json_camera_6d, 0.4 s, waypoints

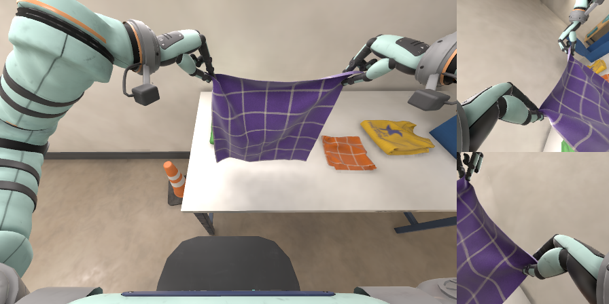R 248 -158 323, -18 11 98, -30 -95 6, 0, tips 12 32 105, 14 43 105, 6 38 53. L -41 -161 318, 37 18 91, -60 79 9, 0, tips 14 -34 105, 14 -44 106, 5 -38 53. Base. Head 0 48. Camera 565, 0 -58 -82
{"right": {"position": [0.248, -0.158, 0.323], "rotation": [-0.939, 0.280, -0.201, -0.296, -0.953, 0.056], "gripper": 0.000, "thumb": [0.012, 0.032, 0.105], "index": [0.014, 0.043, 0.105], "middle": [0.006, 0.038, 0.053]}, "left": {"position": [-0.041, -0.161, 0.318], "rotation": [0.707, 0.579, -0.407, -0.600, 0.795, 0.088], "gripper": 0.000, "thumb": [0.014, -0.034, 0.105], "index": [0.014, -0.044, 0.106], "middle": [0.005, -0.038, 0.053]}, "base": [0.000, 0.000, 0.000], "head": [-0.001, 0.836]}

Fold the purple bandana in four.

{"right": {"position": [0.242, -0.159, 0.323], "rotation": [-0.939, 0.280, -0.201, -0.297, -0.953, 0.056], "gripper": 0.000, "thumb": [0.015, 0.057, 0.094], "index": [0.019, 0.019, 0.094], "middle": [0.006, 0.038, 0.053]}, "left": {"position": [-0.046, -0.162, 0.318], "rotation": [0.707, 0.578, -0.407, -0.600, 0.795, 0.088], "gripper": 0.000, "thumb": [0.015, -0.059, 0.094], "index": [0.019, -0.019, 0.094], "middle": [0.005, -0.038, 0.053]}, "base": [-0.001, -0.003, 0.000], "head": [0.000, 0.836]}
